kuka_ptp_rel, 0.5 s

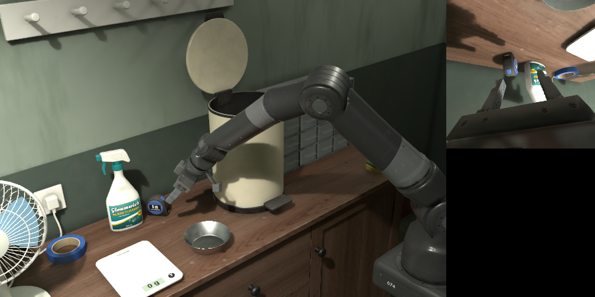R joints 40 39 -28 94 61 18 -62, 437 -647 116, 34 -54 -77, 76 64 -11, 68. Camera 1051 482 842, -53 -74 -42, -80 60 -5

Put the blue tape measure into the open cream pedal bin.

PTP_REL {A1 2.97, A2 2.48, A3 0.38, A4 -2.85, A5 2.38, A6 1.27, A7 3.15}
